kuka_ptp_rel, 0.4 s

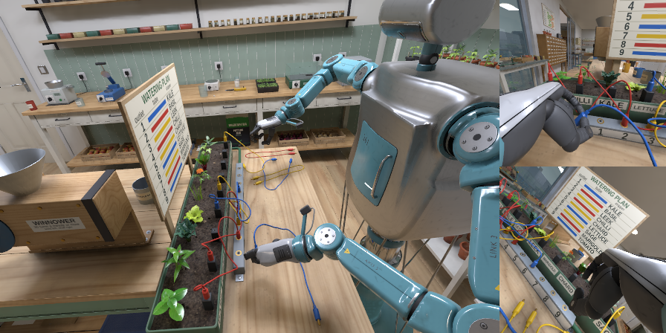R joints 37 91 -63 128 -7 -22 88, 445 -329 173, 43 14 -89, 85 26 45, 12, tips 18 28 106, 17 66 108, 6 43 74. L joints 29 51 -62 118 -14 -51 127, 484 159 87, 44 -58 -69, -86 -49 -14, 0, tips 18 -36 105, 19 -58 108, 7 -45 62. Torso joints 381. Base. Camera 474 597 652, 1 -84 -54, -100 3 -7

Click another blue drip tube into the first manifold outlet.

R: PTP_REL {A1 0.05, A2 0.03, A3 0.05, A4 0.09, A5 0.22, A6 -0.06, A7 -0.18}
L: PTP_REL {A1 -5.85, A2 -21.18, A3 5.30, A4 -11.93, A5 -19.12, A6 -14.49, A7 19.52}
L: GRIP(0.0)
